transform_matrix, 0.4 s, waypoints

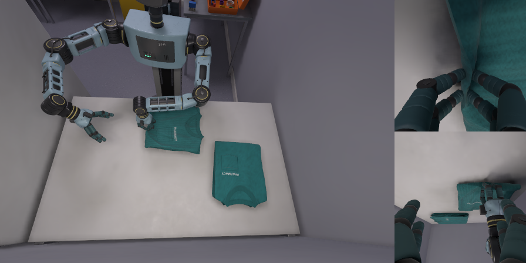R 559 -164 201, -3 64 -76, -100 -5 0, 112, tips 19 -66 131, 19 66 131, -19 66 131, -19 -66 131. L 436 -19 26, 0 0 -100, -1 100 0, 2, tips 18 19 130, 19 1 129, -19 -1 130, -19 16 130. Base. Camera 925 250 1056, -44 3 -90, -12 99 9
right matrix: 0.035 -0.999 -0.032 0.559 -0.764 -0.048 0.644 -0.164 -0.645 0.002 -0.764 0.201; gripper: 0.112; thumb: 0.019 -0.066 0.131; index: 0.019 0.066 0.131; middle: -0.019 0.066 0.131; ring: -0.019 -0.066 0.131
left matrix: -1.000 -0.006 0.003 0.436 -0.006 1.000 0.003 -0.019 -0.003 0.003 -1.000 0.026; gripper: 0.002; thumb: 0.018 0.019 0.130; index: 0.019 0.001 0.129; middle: -0.019 -0.001 0.130; ring: -0.019 0.016 0.130
base: 0.000 0.000 0.000

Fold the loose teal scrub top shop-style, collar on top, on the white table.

right matrix: 0.035 -0.999 -0.032 0.559 -0.764 -0.048 0.644 -0.164 -0.645 0.002 -0.765 0.201; thumb: 0.019 -0.065 0.131; index: 0.019 0.065 0.132
left matrix: -1.000 -0.008 0.003 0.436 -0.008 1.000 0.002 -0.028 -0.003 0.002 -1.000 0.023; gripper: 0.056; thumb: 0.018 0.035 0.131; index: 0.019 -0.036 0.130; middle: -0.019 -0.036 0.130; ring: -0.019 0.036 0.131
